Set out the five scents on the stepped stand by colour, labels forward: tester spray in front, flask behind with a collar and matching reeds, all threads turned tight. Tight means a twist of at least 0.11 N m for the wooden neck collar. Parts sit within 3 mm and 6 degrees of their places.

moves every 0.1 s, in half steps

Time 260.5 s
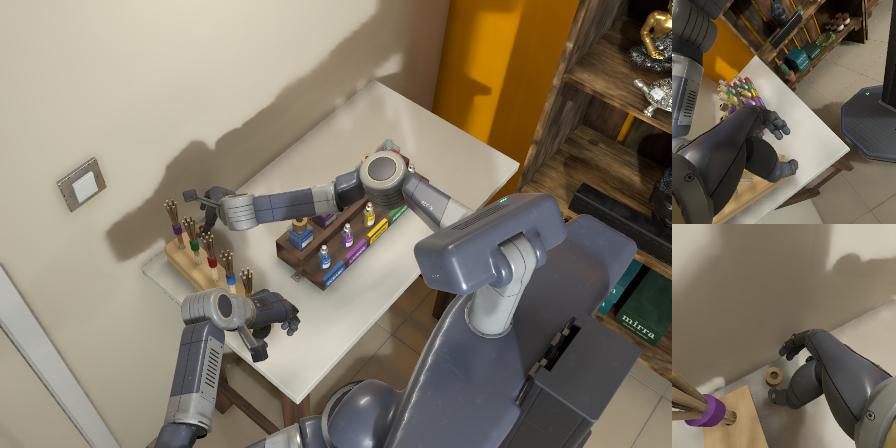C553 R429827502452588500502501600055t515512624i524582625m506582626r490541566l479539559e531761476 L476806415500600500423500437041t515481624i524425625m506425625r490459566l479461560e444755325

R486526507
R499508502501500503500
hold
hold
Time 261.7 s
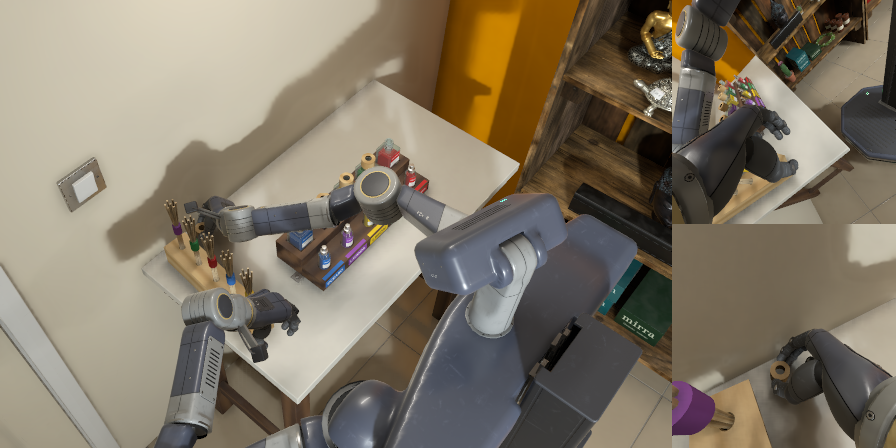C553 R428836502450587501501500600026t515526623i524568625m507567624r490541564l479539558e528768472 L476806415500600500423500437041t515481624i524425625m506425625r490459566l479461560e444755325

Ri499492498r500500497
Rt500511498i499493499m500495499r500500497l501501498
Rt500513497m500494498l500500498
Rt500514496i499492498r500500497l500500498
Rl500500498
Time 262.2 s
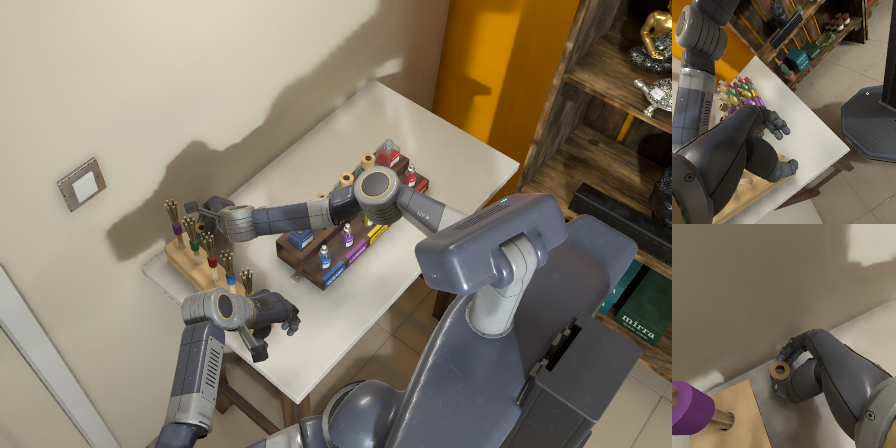C553 R428836502450587501501500600026t515527624i524567625m506567625r490540560l479540554e528768472 L476806415500600500423500437041t515481624i524425625m506425625r490459566l479461560e444755325

R506488502r500501497l500501498
R511474505
R526462515t500509498i500495499m500496499r500501498l500501498
R547456527r500501498
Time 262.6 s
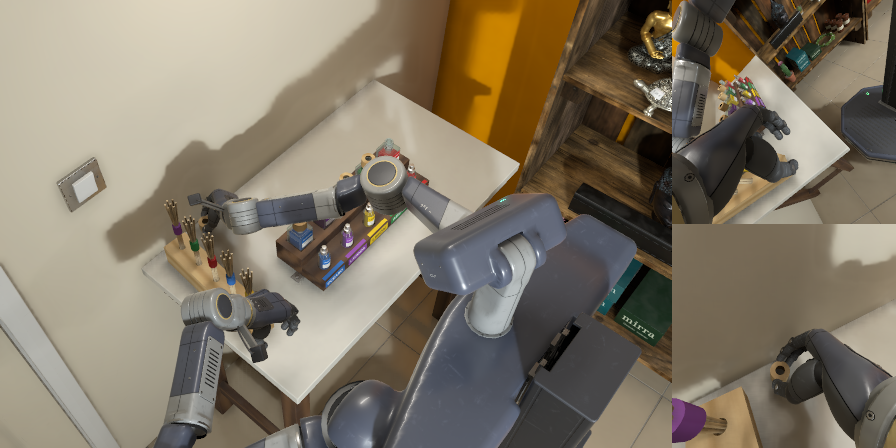C553 R432830504450587501501500600026t514526624i524567625m506567625r490541558l478541552e531765476 L476806415500600500423500437041t515481624i524425625m506425625r490459566l479461560e444755325

R570448541499500502500t501510498e564462564
R584442549m500495498r500501499l500501499e576452565
R591440552t502512497i499494498r500501499e588452559
R593438553t502513496i499493498m500493497e592458550 Le499502502
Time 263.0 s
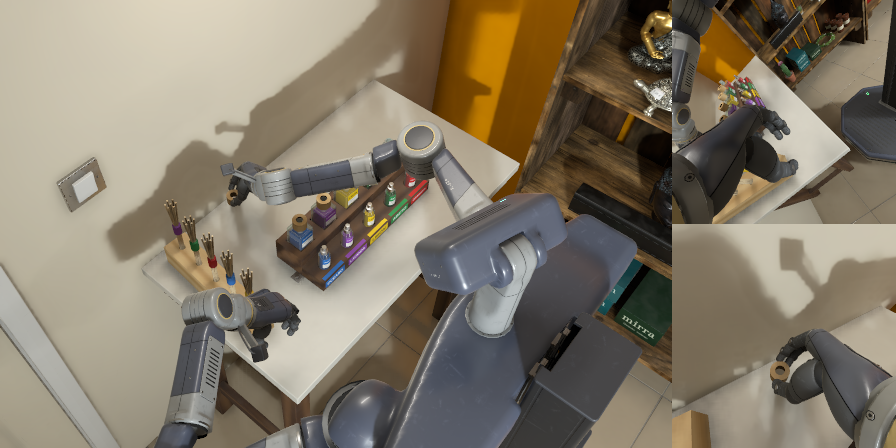C553 R450817515450586501501500600026t514526624i524567625m506567625r490543556l478542551e549755491 L476806415500600500423500437041t515481624i524425625m506425625r490459566l479461560e444756325

R592438555t502514496e592458539
R592438555t502516496i499492498m500492497e591462530
R591438552e591464521
R591440552500500500500e590460513
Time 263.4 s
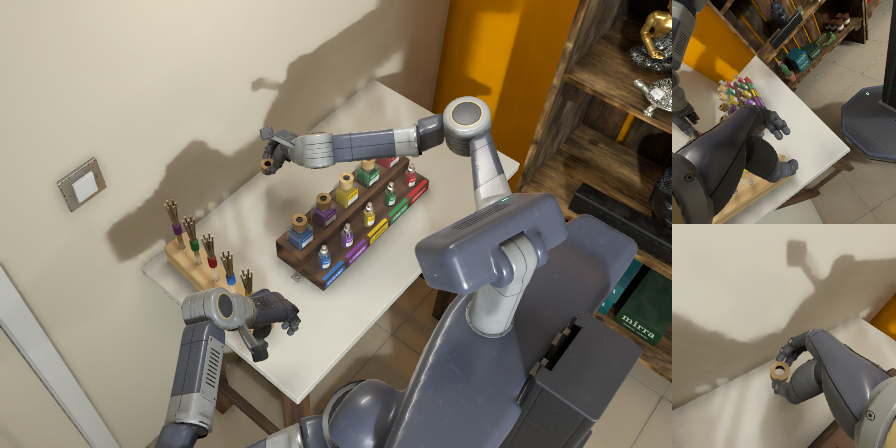C553 R470804528450586501501500600025t514527624i524567625m507567625r490543556l478542551e570746498 L477806415500600500423500437041t515481624i524425625m506425625r490459566l479461560e444756325

R595450547t501513497m499493498e591468506
R602462541t501510498i499494499m500495499e596474500
R609478536e601484493
R614490529e601494487
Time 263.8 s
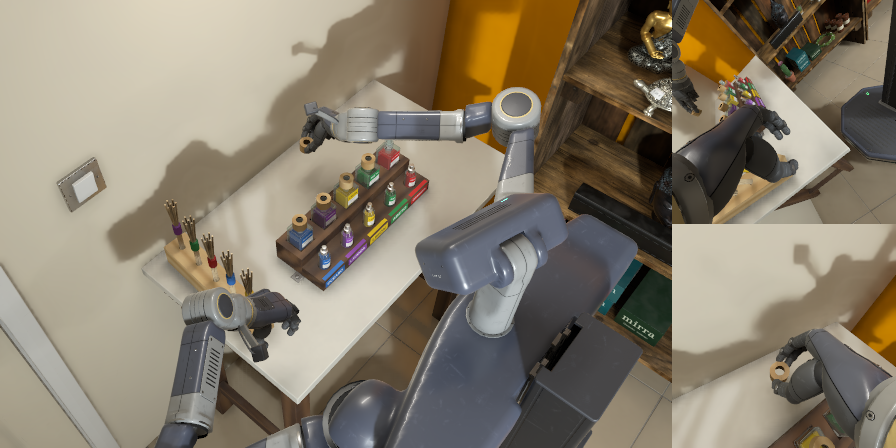C553 R493797537449586501501500600026t514526624i524567625m507567625r490543556l478542551e593739498 L477806415500600500423500437041t515481624i524425625m506425625r490459566l479461560e444756325

R617496526e601492478
R618500524e600492469
R619500522e595494462
R617500522e588496457
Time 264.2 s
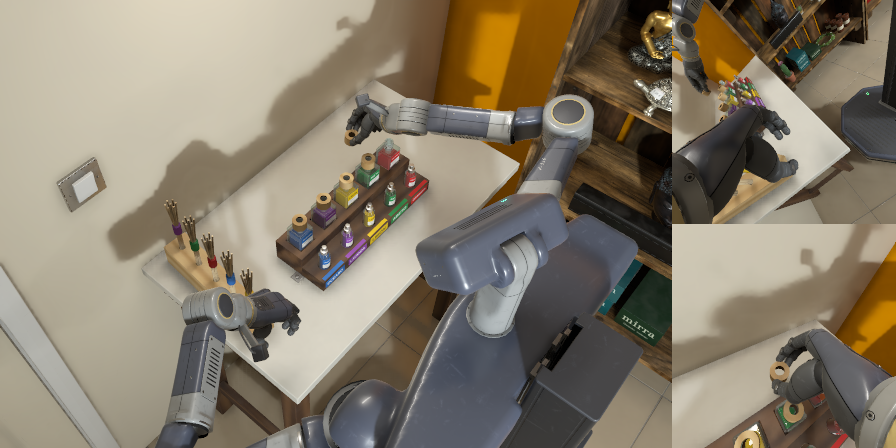C553 R519797543449586501501500600026t514526624i524567625m507567625r490543556l478542551e616738491 L477806415500600500423500437041t515481624i524425625m506425625r490459566l479461560e444756325

R610506523e577502457
R598512520e563504460
R571518513
R543518507
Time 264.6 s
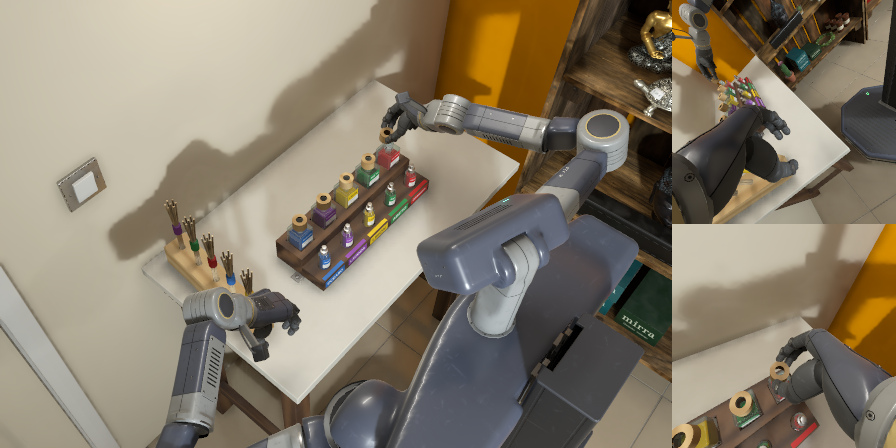C553 R538800547449586501501500600026t514526624i524567625m507567625r490543556l478542551e630738482 L477806415500600500423500437041t515481624i524425625m506425625r490459566l479461560e444756325

R519512502
hold
hold
R501498498
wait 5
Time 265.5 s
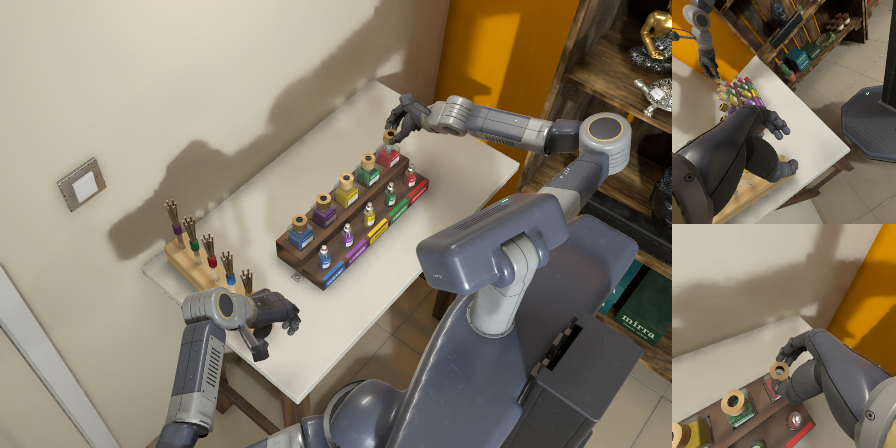C553 R539801547450586501501500600026t514526624i524567625m507567625r490543556l478542551e632740481 L477806415500600500423500437041t515481624i524425625m506425625r490459566l479461560e444756325

R498498499494500498500t502511498i499495499m499494498
R497498501490500493500
R497502501
R499508497498500499500
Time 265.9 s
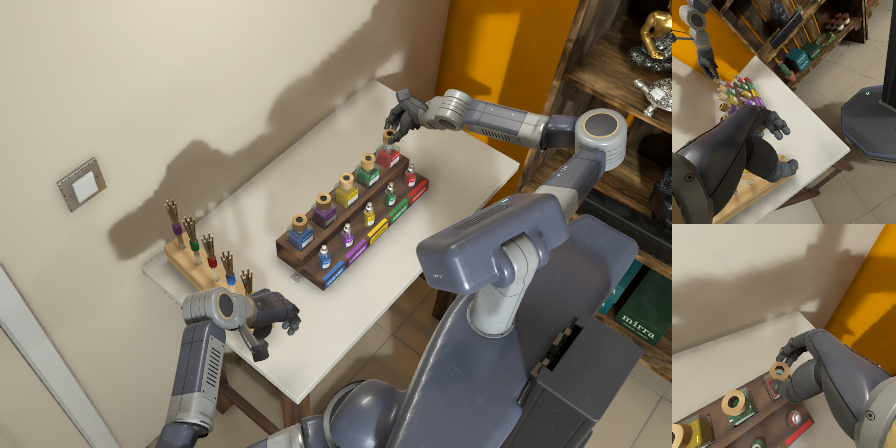C553 R539801548452588497501505600026t515526624i524567625m506566625r490543556l478542551e630738483 L477806415500600500423500437041t515481624i524425625m506425625r490459566l479461560e444756325

R502514496t501510498m500495498
R501516498t501509498e496504505
R501514498500500500500i499495499m500496498
R501508498t501509498
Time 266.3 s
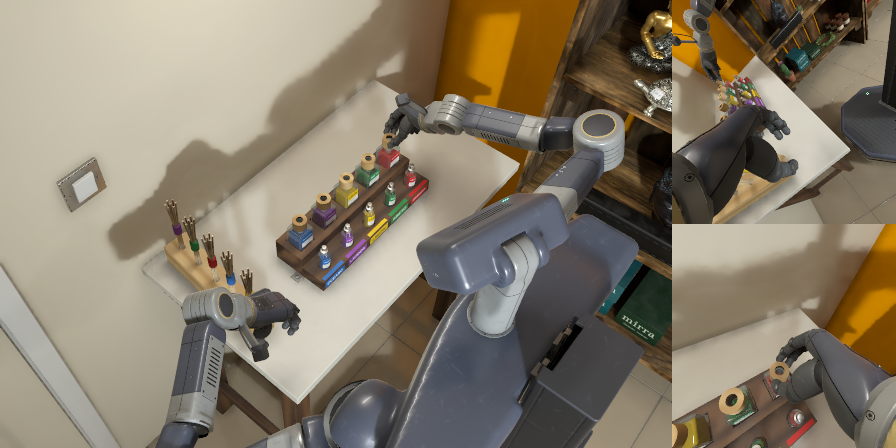C553 R539805547452588496501505600026t515526624i524567625m506566625r490543556l478542551e629740483 L477806415500600500423500437041t515481624i524425625m506425625r490459566l479461560e444756325

R501504498i499496499
Rt501511498i499495499m500495499
Rt501513497i499494499
Rt502515496i499493498m500494498
Rt501512497i499495498m500495498
R501504498t500504499i500499499m500498499
R501506498t500499500i500501500m500501500
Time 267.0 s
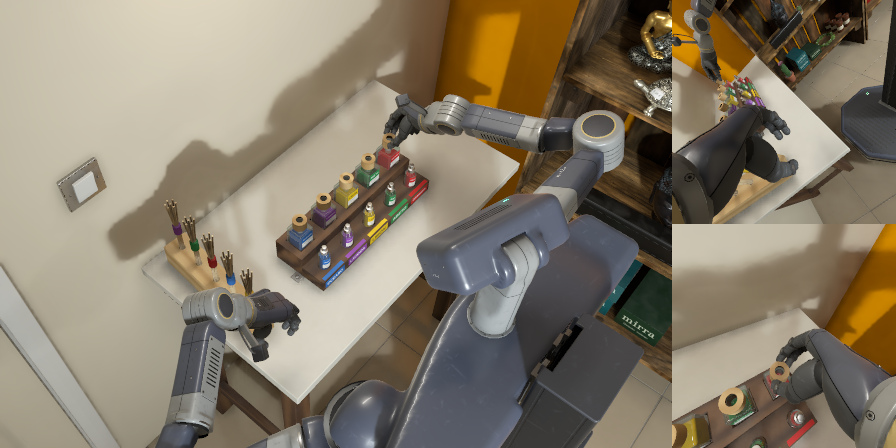C553 R539805547452588496501505600026t515525624i524566625m506566624r490543556l478542551e629740483 L477806415500600500423500437041t515481624i524425625m506425625r490459566l479461560e444756325

R501504498t500498500i500503500m500503500
R501500498498498499500t500497500i500504500m500504500
R499496497499490497500t500496500i500504500m500505500
R500494500500480496500t500494500i500506501m500506501r500500503l501498504
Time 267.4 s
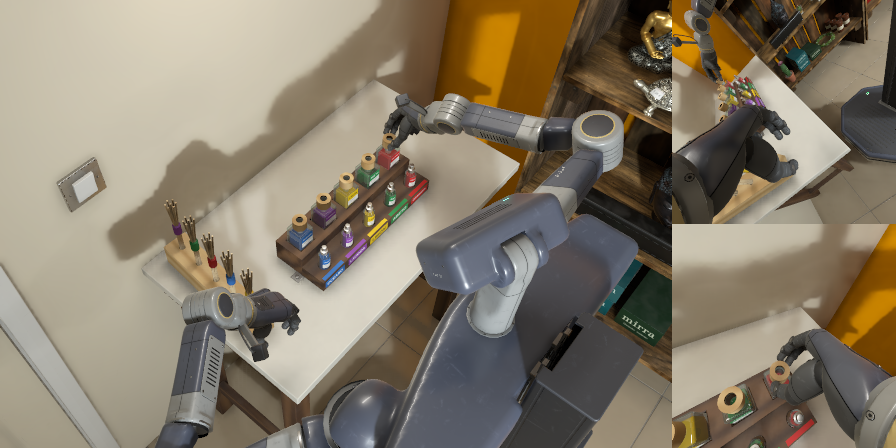C553 R539806547453588494498506600034t515522624i524571625m506570624r490543556l478542551e629740484 L477806415500600500423500437041t515481624i524425625m506425625r490459566l479461560e444756325

R500496500499464493500t500496500m500505501r500499504l500499503
R497498501499452491500r500498507l501498506
R495498502500440489500i500501500m500502500r500499504l500499503e489566515
R497498503501432487500r500501503l500500503
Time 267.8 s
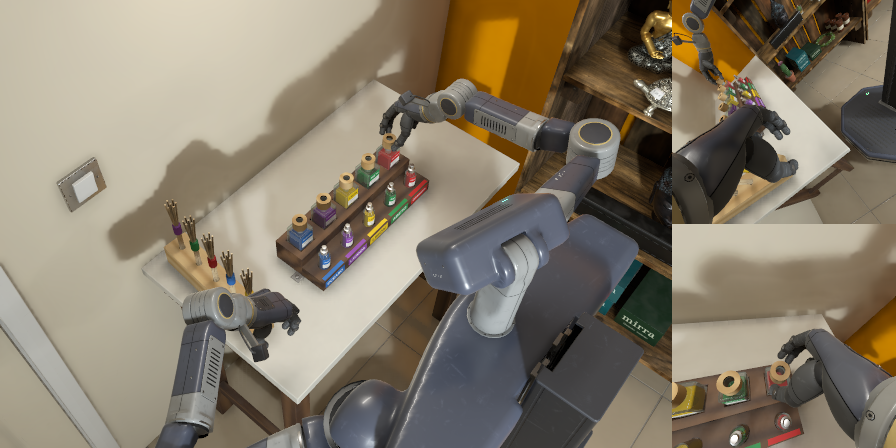C553 R539805548464591479465508593042t515518624i524575626m506575625r490541562l478540556e628749485 L477806415500600500423500437041t515481624i524425625m506425625r490459566l479461560e444756325

R496498500504422486500r500500502l500500502e455572529
R494498499507410483500
R493500497510400482500
R492498494513394486500r500500502l501500501
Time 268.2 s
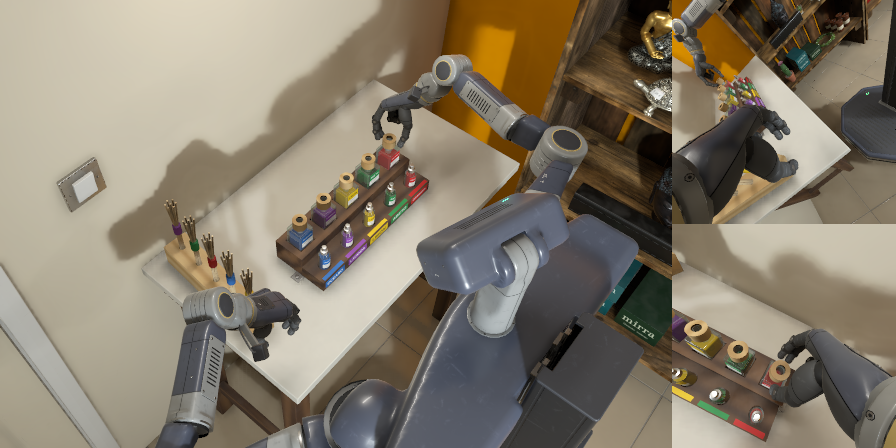C553 R538805548494594468415512552043t515518624i524575626m506576625r490541564l478540558e614759493 L477806415500600500423500437041t515481624i524425625m506425625r490459566l479461560e444756325

R494500493516392487500r500500502e396482534
R497498492519390491500r500499501e396476525
R499496493521390496500r500499501
R499498491520390500500e412474508
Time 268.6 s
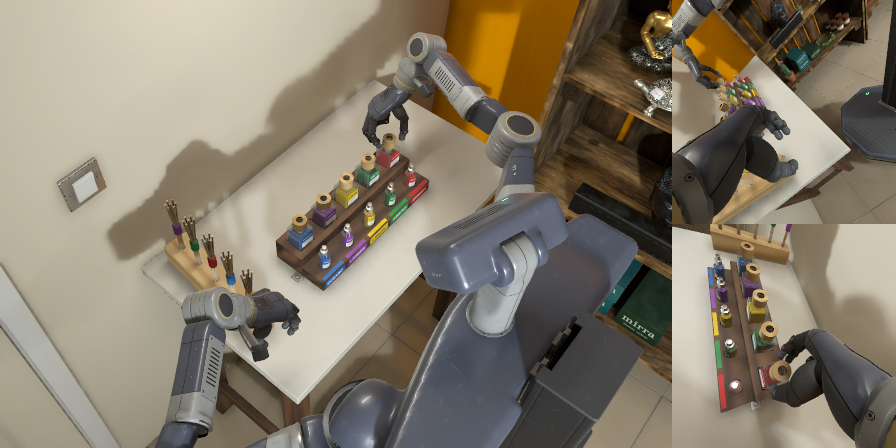C553 R538806547520597488405516474043t515518624i524575626m506576625r490540566l479540559e592756499 L477806415500600500423500437041t515481624i524425625m506425625r490459566l479461560e444756325

R502498490521392502500e428476506
R503498493519394506500e447484501 Le498500504
R503498493516406509500
R502498494510432507500
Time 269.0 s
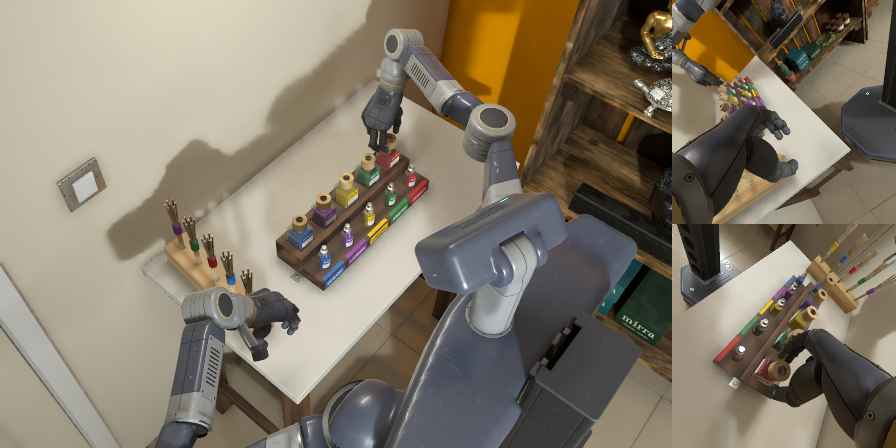C553 R538805547513598517449521416043t515518624i524575626m506576625r490540566l479540559e582752500 L476805415500600500423500437041t515481624i524425625m506425625r490459566l479461560e444755325

R504502495505460504500
R502500496501482503500
hold
hold
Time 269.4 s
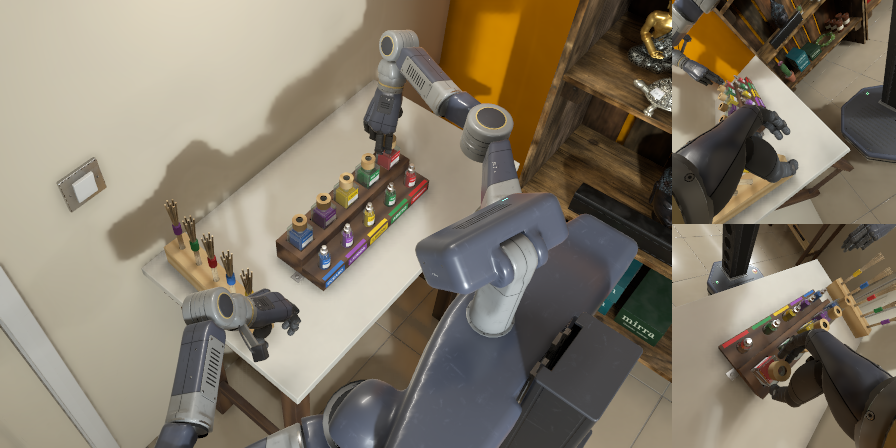C553 R538806547508598521466522409043t515518624i524575626m506576625r490540566l479540559e580752500 L477806415500600500423500437041t515481624i524425625m506425625r490459566l479461560e444756325

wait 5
Rt500505500i500494500m500495500
hold
Rt500505500i500494500m500495500
Rt500504500i500493500m500495500
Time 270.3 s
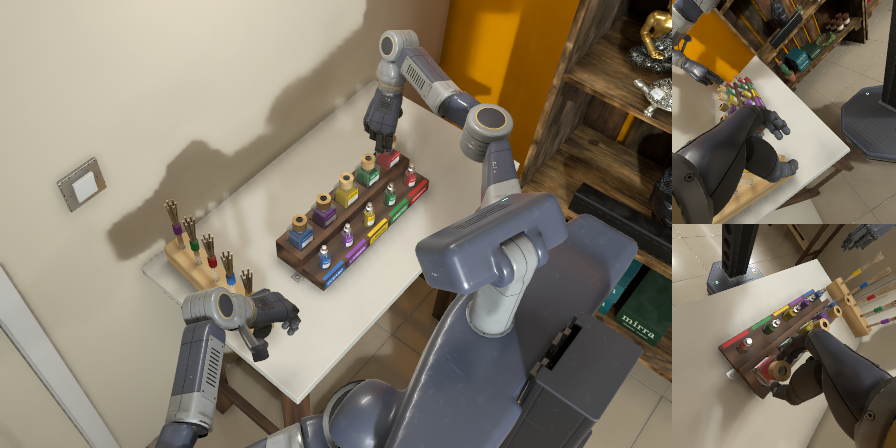C553 R538806547508598521465522409034t515521624i524570626m506571625r490540566l479540559e580752500 L477806415500600500423500437041t515481624i524425625m506425625r490459566l479461560e444756325

Rt500504500i500493500m500495500
Rt500504500i499499499m500495500
Rt500499500m500495500
R502498496t501505499i499494499m500498499
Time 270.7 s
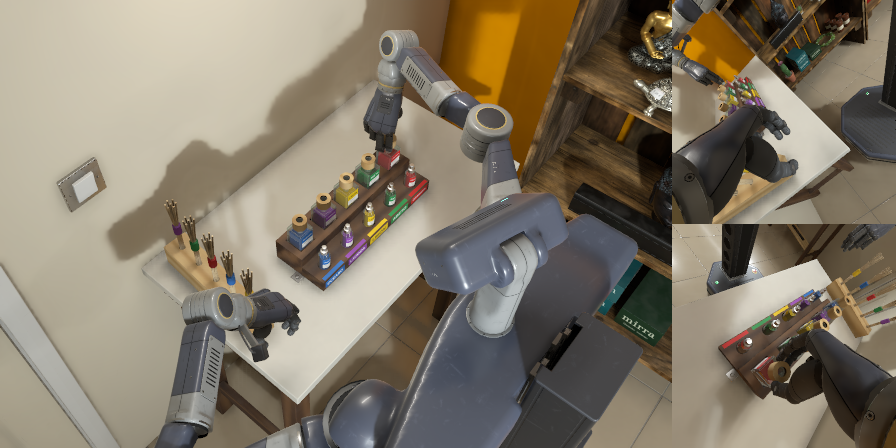C553 R538806547508598521465522409030t515523625i524568625m506567626r490540566l479540559e580752500 L477806415500600500423500437041t515481624i524425625m506425625r490459566l479461560e444756325

Rt501513497i499489498m500495498r500500497l500500499
Rt501518496i499488498m500495497l500500497
R501498498502508501500r500500497
R501498498503524499500m500494498r500500497
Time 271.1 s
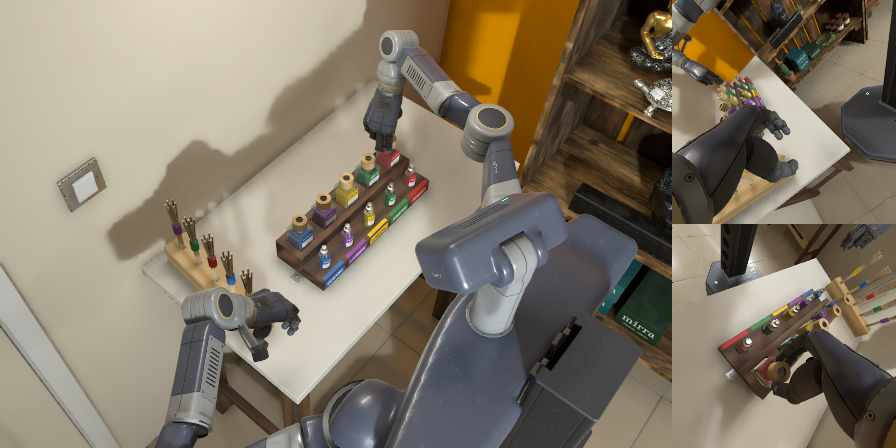C553 R538806547508597521463522410027t514524624i524566626m506566625r490540563l479540557e581752500 L477806415500600500423500437041t515481624i524425625m506425625r490459566l479461560e444756325

R501498498501548498500t502517496r500500497l501501498
R500500500500578500500t504518496m499493498r500500497l501501498e555506499
R499502502502596501500t504518495i498489497r500500497l500501498
R502502501502604501500t505520495i498488497m499492497r500500497l500500498e580506491
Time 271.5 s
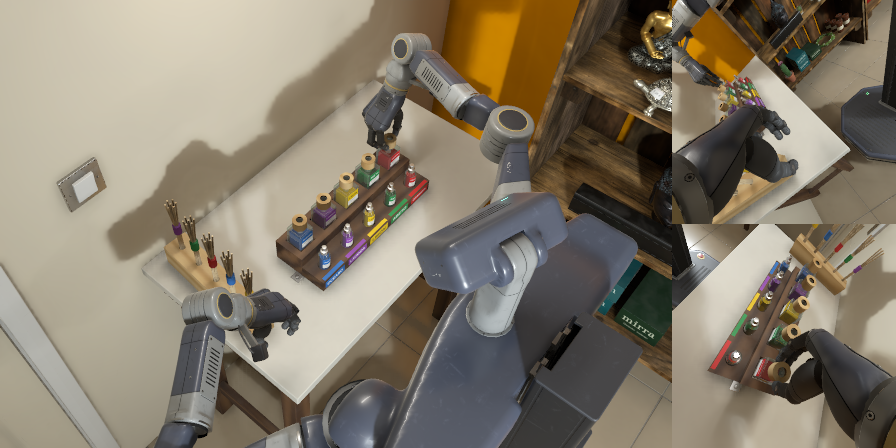C553 R537806547519597514422523441027t513524624i524565626m506566625r491540560l479541554e593753499 L477806415500600500423500437041t515481624i524425625m506425625r490459566l479461560e444755325

R502502501502606501500t505522494i498487496m500491497l500500498
R504502502500606500500t505523494r499501498l500501498e568496483
R504502502500606500500
R504502502501604498500l500501499e541472485
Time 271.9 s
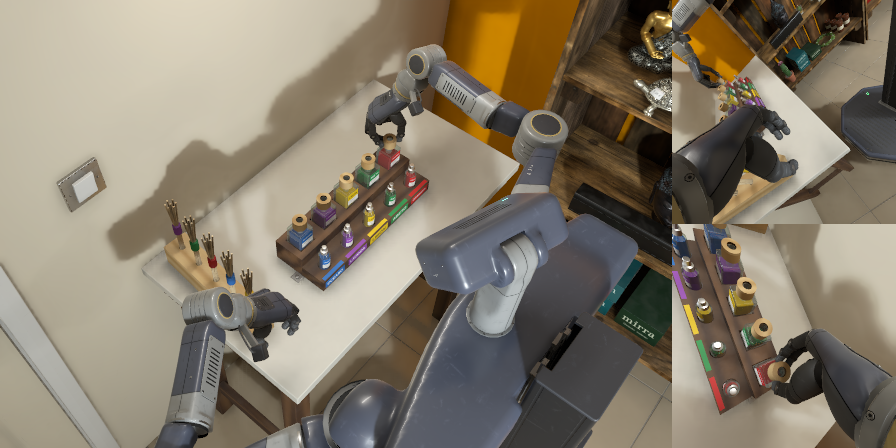C553 R538806548522597496404522516026t514525624i525565626m506566625r490541557l479541552e608752496 L477806415500600500423500437041t515481624i524425625m506425625r490459566l479461560e444756325

R504502500501602498500m500491496r500501499
R507502499501600498500
R508502497501598498500e500452496
R506502496501600498500i497486496r500502499l500500499
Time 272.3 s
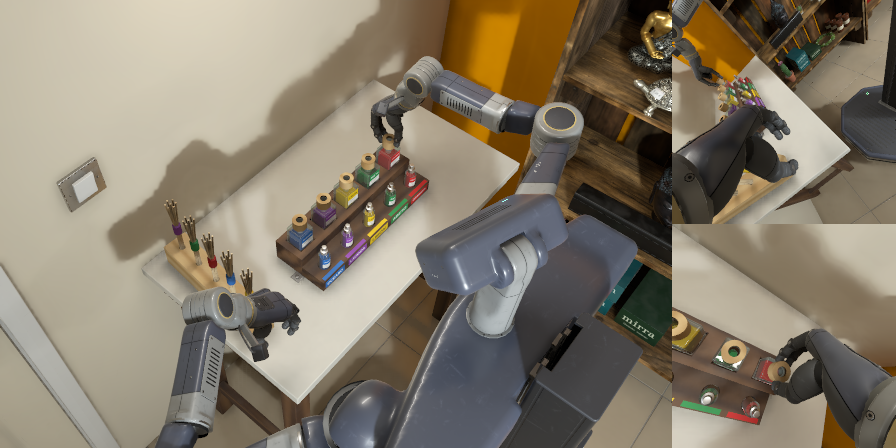C553 R538806548513597482442522578026t514525625i525566626m506566625r490541557l478542551e613743493 L477805415500600500423500437041t515481624i524425625m506425625r490459566l479461560e444756325

R506502496501602498500
R506502496499604497500e460486511
R504500495499604497500
R503500493498606499500
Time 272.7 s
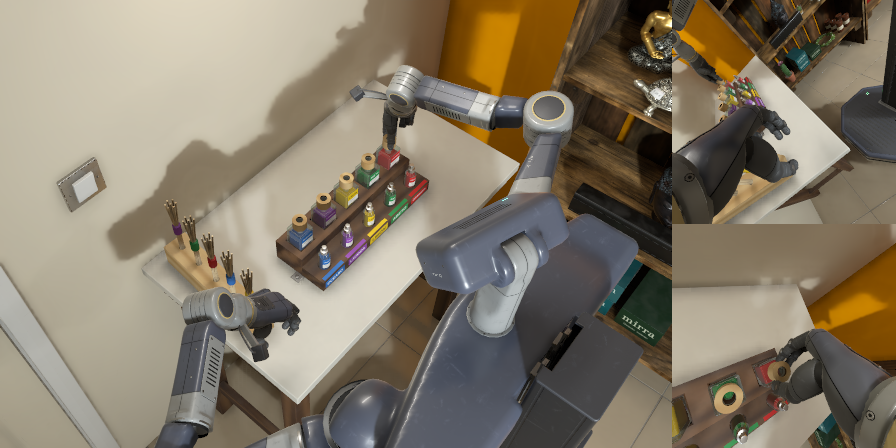C553 R538806548496597478515522596026t514525625i524566626m506566625r490543556l478542551e606738495 L477806415500600500423500437041t515481624i524425625m506425625r490459566l479461560e444756325

R503500493498608499500
R503500493499606497500
R501500492499606497500
R499500491498606499500e433518510
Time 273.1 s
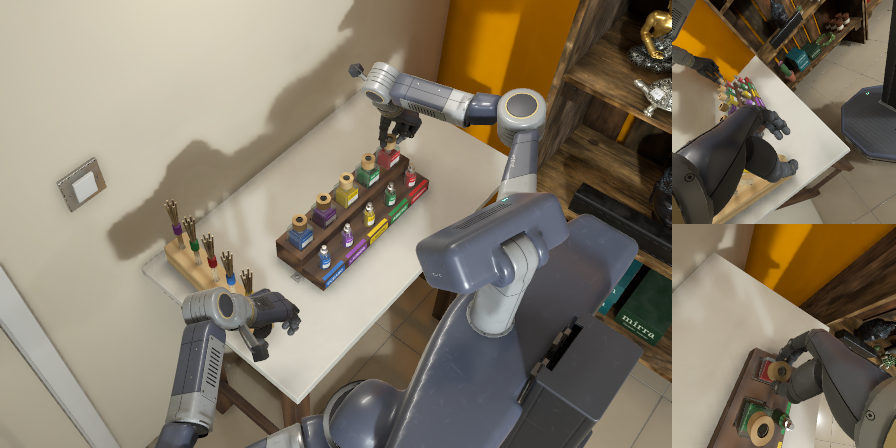C553 R539806547481597488581522555026t514525625i524566626m506566625r490543556l478542551e593741498 L477806415500600500423500437041t515481624i524425625m506425625r490459566l479461560e444756325

R499500491498600499500e437514506
R499500493498576499500
R498500495498550499500
R500500496499524502500
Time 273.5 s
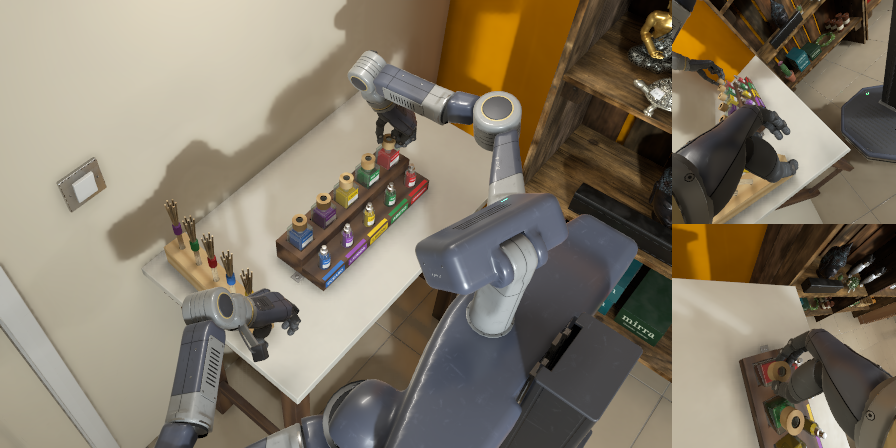C553 R538807547478598500598522500026t514525625i524566626m506566625r490543556l478542551e584743499 L477806415500600500423500437041t515481624i524425625m506425625r490459566l479461560e444756325

R500500496499506502500
hold
hold
Rt503517496i498489497m500493498
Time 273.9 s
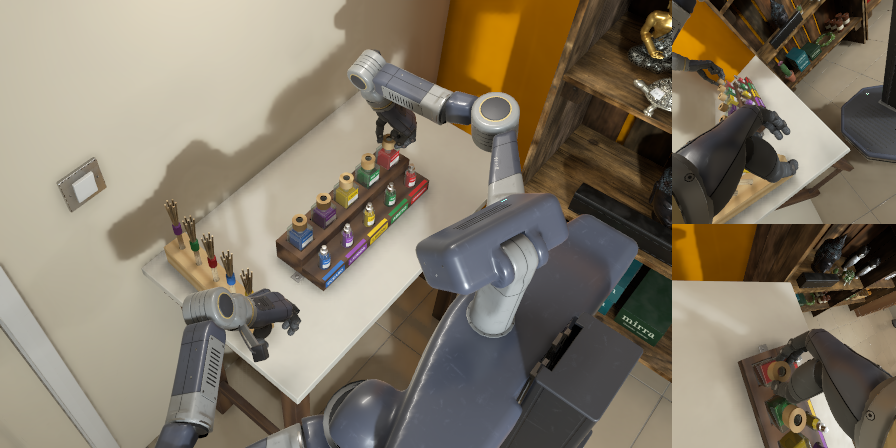C553 R538807547478598501598522498026t515525625i524566626m506566625r490543556l478542551e583744499 L477806415500600500423500437041t515481624i524425625m506425625r490459566l479461560e444756325

Rt501506499i499496499m500498499
Rt500499500i500501500m500501500
R501498498500498500500t500498500i500502500m500503500
R501498498500484500500t500497500i500503500m500504500
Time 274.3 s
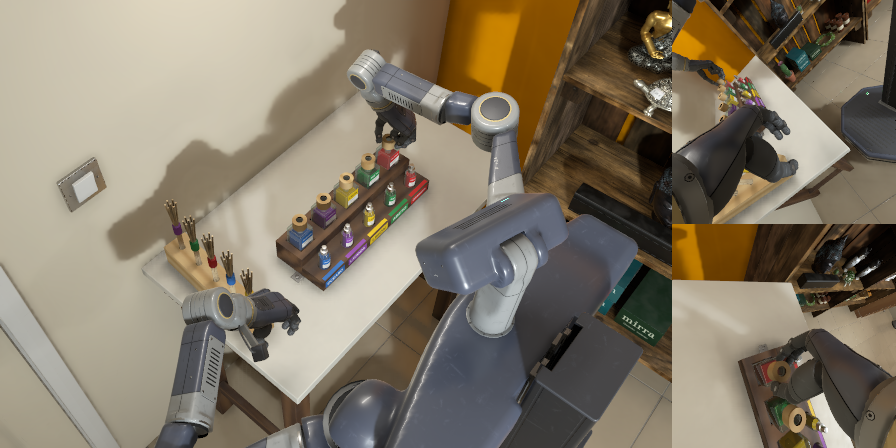C553 R538807547478598500598522500031t515523625i525568626m506568625r490543556l478542551e583744499 L477806415500600500423500437041t515481624i524425625m506425625r490459566l479461560e444756325

R501498498500462500500t500496500i500504500m500505500
R500498500499434502500t500494499i499510499m500507500r500498504l500498504e532484496
R501498503500410500500t500496499i499507499r500499504l500499503
R501496503500398500500t500498500i499503500r500498507l501498506
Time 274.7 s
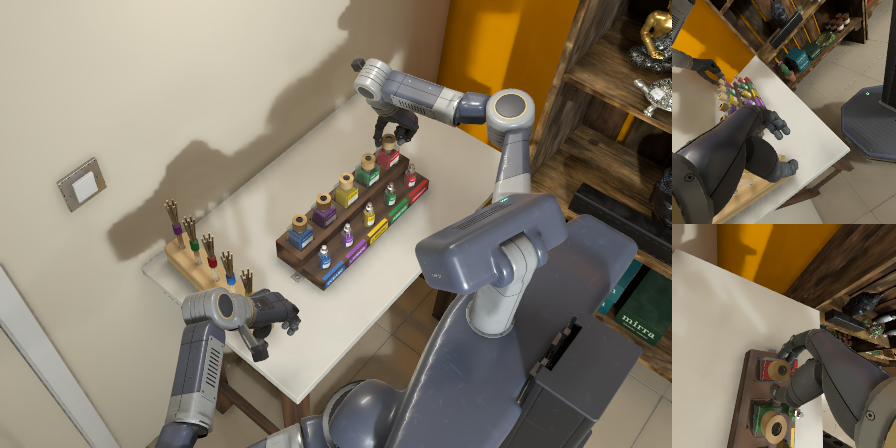C553 R538807547482598488582522552044t515517624i524577625m506575625r490542559l478540554e590741498 L477806415500600500423500437041t515481624i524425625m506425625r490459566l479461560e444756325

R499496502499396502500i500499500r500500504e559488490
R498498499500394500500r500500504l500500503
R498500499500394500500t501501500r500500502l500500502e555504489
R496500498500394500500r500500502l500500502
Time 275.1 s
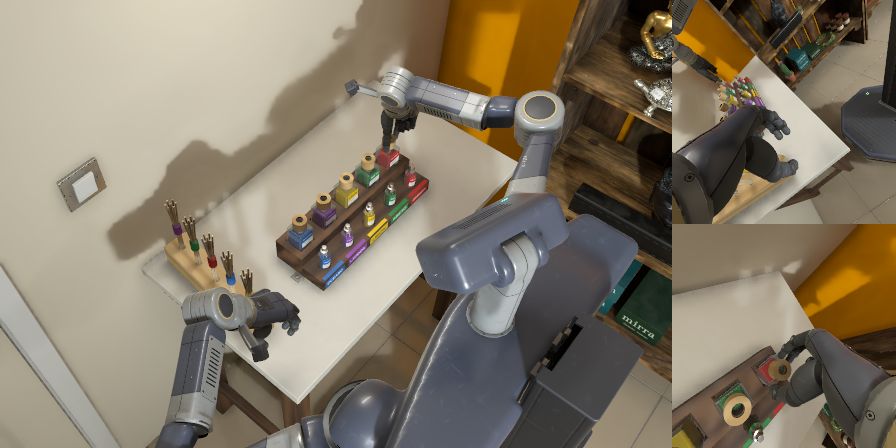C553 R538806547496597477519523596043t515517624i524575626m506575625r490541564l478540558e603740496 L477806415500600500423500437041t515481624i524425625m506425625r490459566l479461560e444756325

R496498498500394500500e549522488
R499498497500396500500r500499501
R499498497499398502500r500499501e527532494
R499500497499400502500
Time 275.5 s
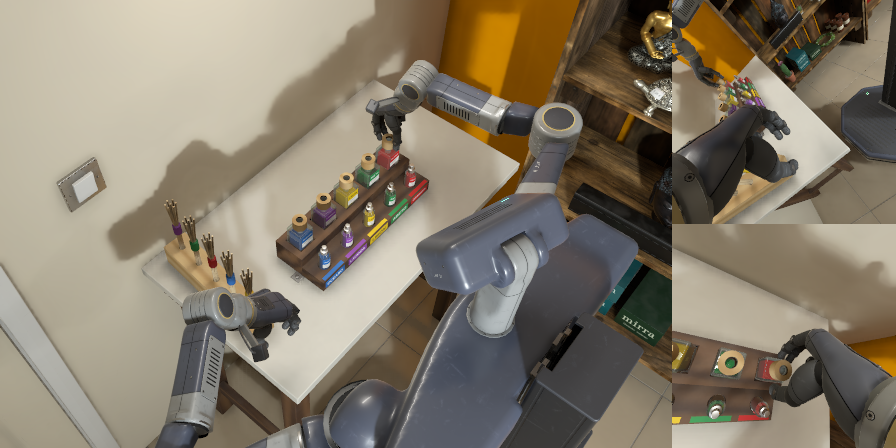C553 R538806547513597481445523580043t515518624i524575626m506575625r490540565l478539559e612746494 L477806415500600500423500437041t515481624i524425625m506425625r490459566l479461560e444756325

R498498495500400500500
R501498494500398500500e485538509
R500498496502398501500
R500500496502396501500e460520513
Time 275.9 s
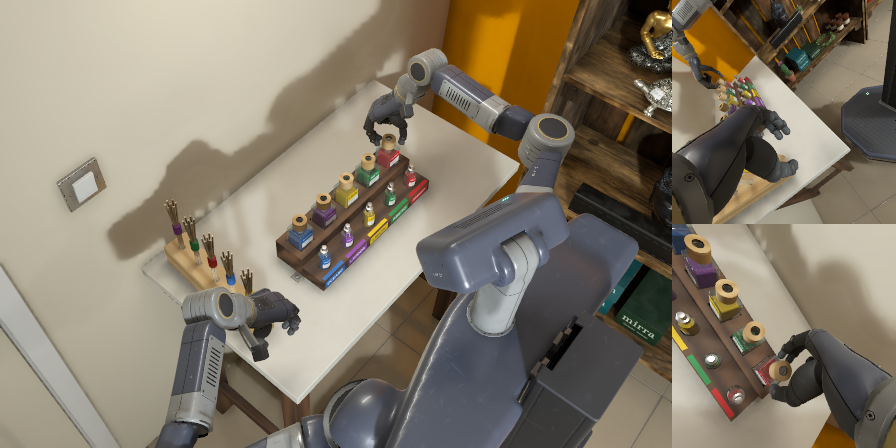C553 R538806547522597493407523528043t515518624i524575626m506575625r490540566l478539559e610754495 L477806415500600500423500437041t515481624i524425625m506425625r490459566l479461560e444755325

R501500494500394500500
R501496494501392498500
R501498494501392498500e422494515
R502498494500394500500
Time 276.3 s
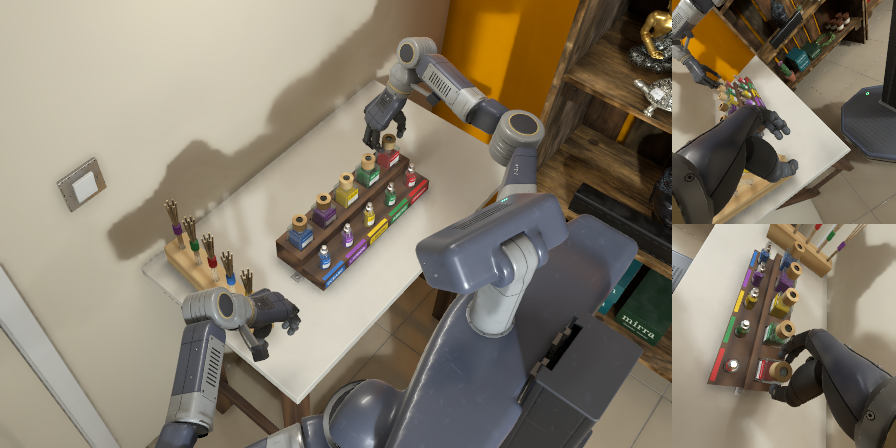C553 R538807547519597513421523443043t515518624i524575626m506575625r490540566l478539559e596755499 L477806415500600500423500437041t515481624i524425625m506425625r490459566l479461560e444756325

R504496495500398500500
R502498496500416500500
R502498496500442500500
R503498497500468500500
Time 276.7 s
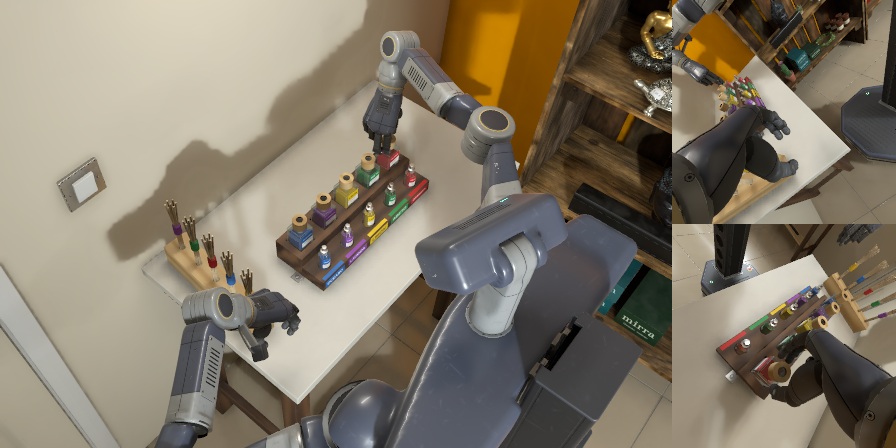C553 R537806547508598520463522410043t515518624i524575626m506575625r490540566l478539559e582754500 L476806415500600500423500437041t515481624i524425625m506425625r490459566l479461560e444756325

hold
hold
Rt500502500i500498500m500499501
Rt500505500i500494500m500496501
hold
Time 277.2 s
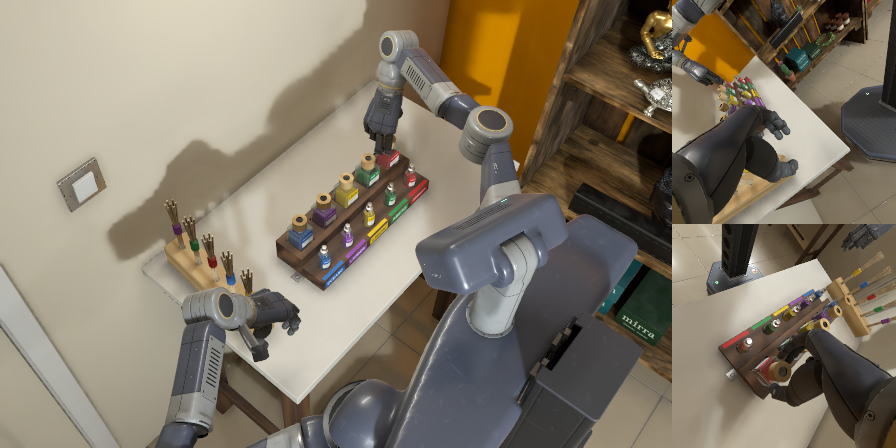C553 R538806547508598520465522409039t515520624i524573626m506574626r490540566l478539559e580753500 L477806415500600500423500437041t515481624i524425625m506425625r490459566l479461560e444756325

Rt500504500i500494500m500494500
Rt500504500i500494500m500494500
Rt500504500i500494500m500494500
Rt499500500i500499500m500494500
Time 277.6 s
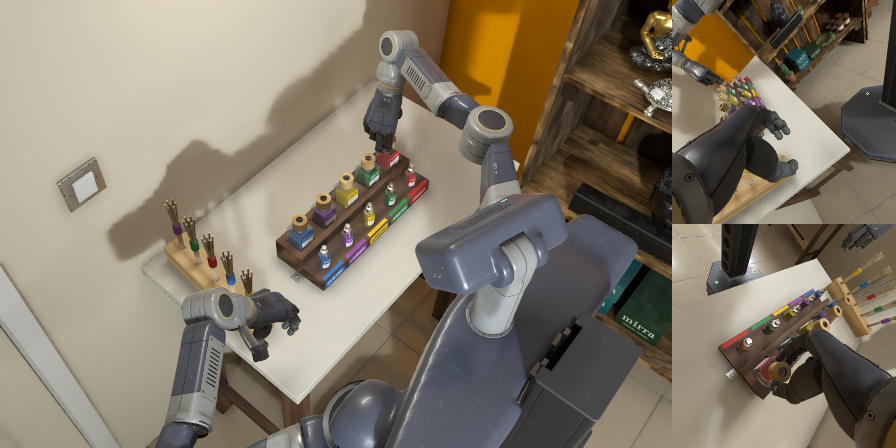C553 R538806547508598521465522409030t515523625i524567626m506568626r490540566l478539559e580753500 L477806415500600500423500437041t515481624i524425625m506425625r490459566l479461560e444756325

Rt500506499i499496499m500497499
Rt501515496i499493498m500494497r500500497l501500498
Rt502522494i498490497m500492496
Rt501519495r500500497l501500497
